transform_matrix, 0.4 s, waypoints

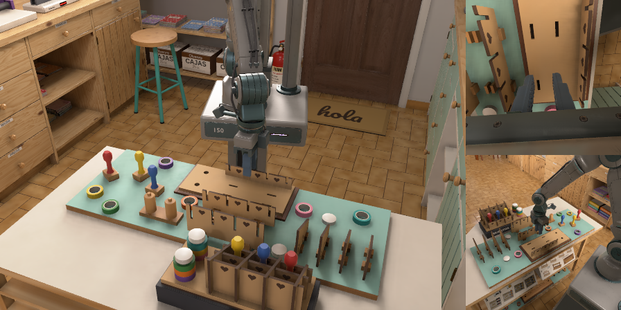R 484 69 930, 0 0 -100, -97 23 0, 24. Base. Camera 1424 162 1592, -83 -12 -55, -14 99 0
matrix: -0.229 -0.973 -0.001 0.484 -0.973 0.229 -0.003 0.069 0.003 0.000 -1.000 0.930; gripper: 0.024
base: 0.000 0.000 0.000

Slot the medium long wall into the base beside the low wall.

matrix: -0.237 -0.971 -0.001 0.562 -0.971 0.237 -0.003 0.050 0.003 0.000 -1.000 0.935
